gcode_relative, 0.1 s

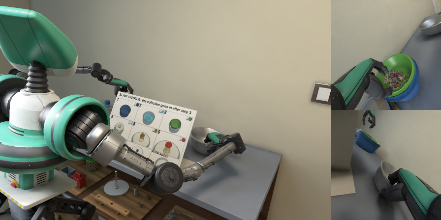R 581 -417 46, 29 34 -90, 57 69 44, 0, tips 16 44 123, 21 60 125, 4 54 124, -12 53 121, -27 54 108. L 605 110 175, 20 -12 -97, -85 48 -23, 40, tips 15 -19 124, 23 -74 125, 7 -74 125, -10 -40 66, -21 -39 59. Base. Camera -399 -788 617, 79 50 -35, 55 -84 5

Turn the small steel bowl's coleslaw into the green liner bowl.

T1 G91 G1 X-0.3 Y0.3 Z-0.3
T2 G91 G1 X0.0 Y0.0 Z0.0 A0.0 B0.0 C0.0 S40.0
